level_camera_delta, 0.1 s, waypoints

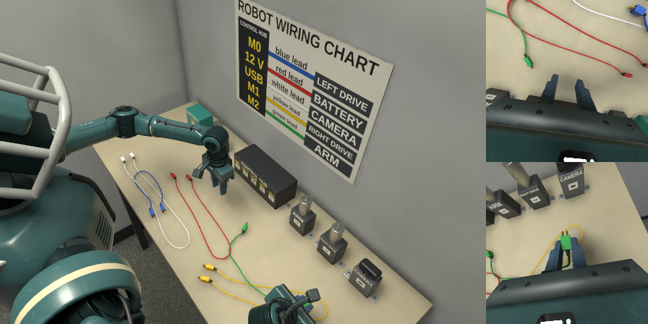R 152 844 352, 51 72 46, 60 8 -80, 17. L -81 823 727, -1 100 1, -61 -1 79, 34. Base. Camera 954, 0 70 72, 100 0 0

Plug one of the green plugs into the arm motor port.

R510500500494500494483 L501501500 B500500500
